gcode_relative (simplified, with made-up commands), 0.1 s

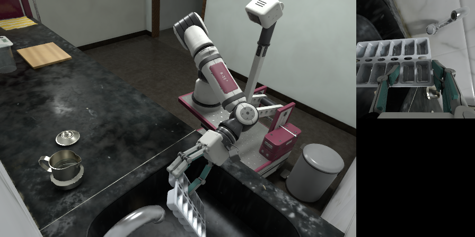R 871 472 137, 91 12 -39, 40 -35 85, 73. Camera 1136 762 659, -48 -61 -63, -82 57 7

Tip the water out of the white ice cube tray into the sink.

G91 G1 X-3.2 Y5.5 Z2.3 A-4.5 B-3.7 C2.3 S64.6
